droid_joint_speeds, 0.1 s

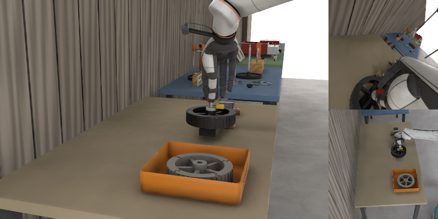R joints 14 41 65 -48 58 42, 801 -260 144, 0 -1 -100, 56 -83 0, 14, tips 21 45 177, 30 82 178, 5 79 179, -17 74 173, -40 77 155. Torso joints 491. Camera 269 808 382, 54 -81 -24, -83 -55 0

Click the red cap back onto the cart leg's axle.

[0.01, 0.00, 0.02, 0.00, -0.02, 0.01, 1.00, 0.010, -0.070, 0.020, 0.000, 0.040, 0.020, -0.010, 0.020, 0.010, 0.000, 0.000, 0.000, 0.000, 0.000, 0.000, 0.000]
